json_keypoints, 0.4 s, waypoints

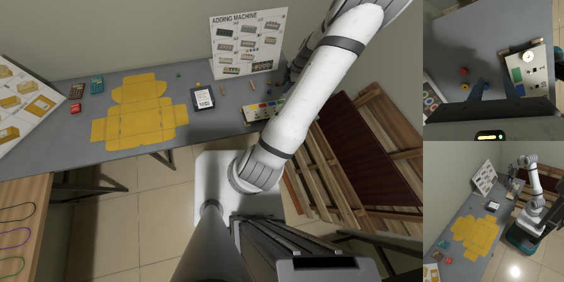R 530 -260 80, -1 0 -100, -100 4 1, 42. Base. Camera -20 149 696, 36 -1 -93, -1 -100 0
{"arm": {"points": [530.8, -260.2, 200.0, 560.6, -261.3, 79.7, 498.8, -258.7, 80.3]}, "base": [0.0, 0.0, 0.000]}

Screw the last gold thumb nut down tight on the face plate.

{"arm": {"points": [594.1, -231.5, 197.3, 619.9, -214.3, 77.4, 567.7, -247.6, 77.3]}, "base": [0.0, 0.0, -0.001]}
